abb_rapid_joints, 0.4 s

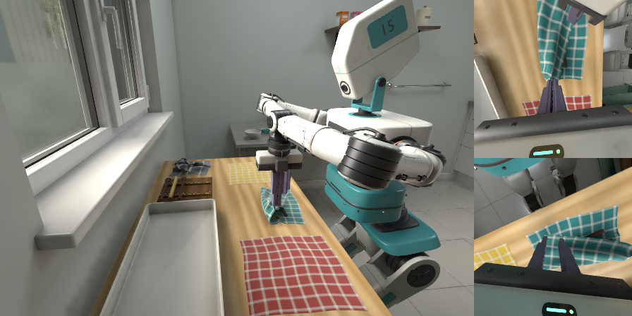R joints 106 24 -93 123 -75 85 -52, 310 -51 39, 0 0 -100, 51 86 0, 28. L joints 109 36 -93 113 -72 90 -12, 384 109 80, 0 -4 -100, -100 -1 0, 2. Torso joints 213. Base. Camera 561 803 485, -7 -94 -34, -100 8 -1
T_ROB_R: MoveAbsJ [106.4,24.4,-93.2,122.6,-75.3,84.9,-52.0], vmax, fine, tool0;
T_ROB_R: g_MoveTo 28.1;
T_ROB_L: MoveAbsJ [109.2,35.9,-92.8,113.1,-72.1,89.6,-12.1], vmax, fine, tool0;
T_ROB_L: g_MoveTo 1.7;
Set_torso [213.0];
Set_base [0.0,0.0,0.0];

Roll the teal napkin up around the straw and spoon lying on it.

T_ROB_R: MoveAbsJ [105.3,23.8,-94.1,123.1,-77.1,84.3,-52.6], vmax, fine, tool0;
T_ROB_L: g_MoveTo 2.8;
